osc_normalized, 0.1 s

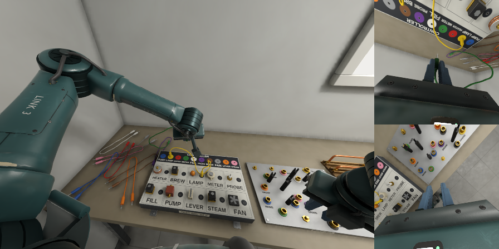R 350 -228 187, 24 -10 -97, -40 -92 0, 22. L 508 175 174, 53 25 -81, -42 91 0, 11. Base. Head 20 34. Camera 112 30 536, 78 28 -56, 34 -94 0

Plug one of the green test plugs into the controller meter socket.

[0.000, 0.000, 0.000, 0.000, 0.000, 0.000, 0.61, 0.001, 0.000, -0.124, 0.000, 0.000, 0.000, 1.00, 0.000, 0.000, 0.000, 0.000, 0.000]
